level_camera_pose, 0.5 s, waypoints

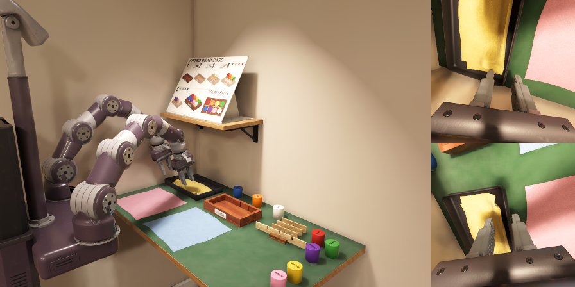R -132 522 1394, 20 97 16, -74 26 -62, 33. L -248 520 1533, 21 96 17, -74 27 -62, 33. Base. Camera 613, 0 24 97, 100 0 0
R467631598520597516426526438033 L438630633521596517426527438033 B500500500

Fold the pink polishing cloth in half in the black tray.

R467631599520597516426526438033 L438630633521596517426526438033
